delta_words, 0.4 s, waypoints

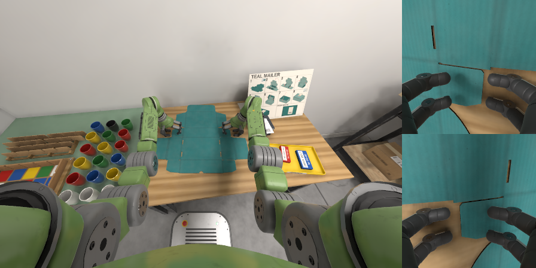R 181 699 509, -32 95 0, -95 -32 0, 47, tips 18 -31 130, 18 31 131, -18 31 131, -18 -31 131. L -171 700 509, 31 95 0, -95 31 0, 47, tips 18 31 130, 18 -32 131, -18 -32 131, -18 32 131. Base. Head 0 54. Camera 708, 0 81 58, 100 0 0

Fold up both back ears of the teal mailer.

R left 1 down 6 near 1 tipleft 1 close 1t500500500i500500500m500500500r500500500 L right 4 down 5 near 1 tipright 1 open 1t500500501i500500500m500500500r500500500 B500500500
